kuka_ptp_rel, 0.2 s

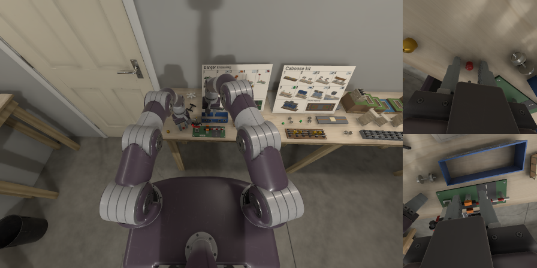R joints -15 67 9 56 0 48 17, 576 -52 113, -1 0 -100, -3 -100 0, 33. L joints -7 79 8 56 5 43 32, 544 117 15, -10 -4 -99, 48 -88 -1, 35. Torso joints 855. Base. Head 0 60. Camera 11 1 863, 49 0 -87, 0 -100 0

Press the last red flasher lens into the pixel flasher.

L: PTP_REL {A1 0.03, A2 -0.31, A3 0.26, A4 0.37, A5 0.02, A6 -0.69, A7 -0.08}
L: GRIP(0.0)
